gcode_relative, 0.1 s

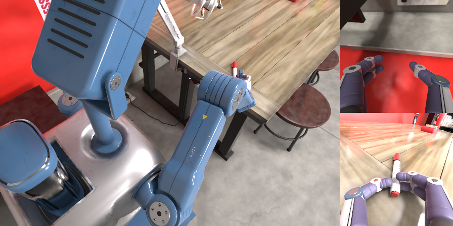R 731 -16 754, 74 56 -38, 65 -73 18, 9, tips 0 -16 129, 12 7 129, -12 12 131. L 566 738 505, 16 66 -74, -99 11 -12, 56, tips 0 37 145, 12 -36 147, -12 -36 147. Camera -26 -311 1491, 43 40 -81, 71 -70 3

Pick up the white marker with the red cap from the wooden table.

T1 G91 G1 X-3.9 Y-3.3 Z-0.1 A0.0 B0.0 C0.0 S0.0
